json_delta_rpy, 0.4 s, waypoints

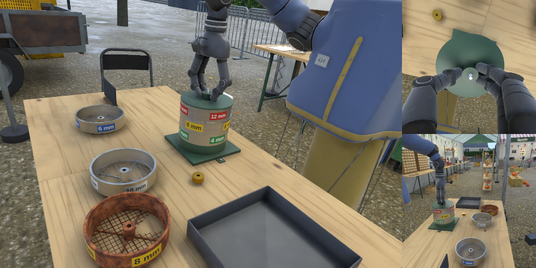R 656 -34 190, -1 -1 -100, 31 -95 1, 27, tips 0 -25 175, 15 24 177, -15 25 177. Camera 1049 622 445, -45 -76 -46, -88 46 9

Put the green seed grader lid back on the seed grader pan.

{"arm": {"position": {"x": 1.0, "y": 0.8, "z": 30.9}, "rotation": {"roll": 0.1, "pitch": 0.1, "yaw": 0.5}, "grip": 0.31, "thumb": {"thumb_x": 0.0, "thumb_y": -8.8, "thumb_z": 1.1}, "index": {"index_x": 0.0, "index_y": 10.1, "index_z": 1.1}, "middle": {"middle_x": 0.0, "middle_y": 7.8, "middle_z": 1.1}}}
